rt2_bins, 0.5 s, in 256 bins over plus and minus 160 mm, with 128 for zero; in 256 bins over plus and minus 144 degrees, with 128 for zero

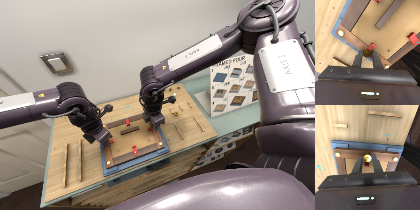R 429 -120 81, 0 0 -100, -98 -18 0, 27. L 429 109 80, 0 0 -100, -83 -56 0, 27. Base. Camera 128 -26 632, 58 -22 -78, -35 -94 0

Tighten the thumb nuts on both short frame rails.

0 128 128 122 128 128 166 254 128 128 122 128 128 166 254 128 128 128
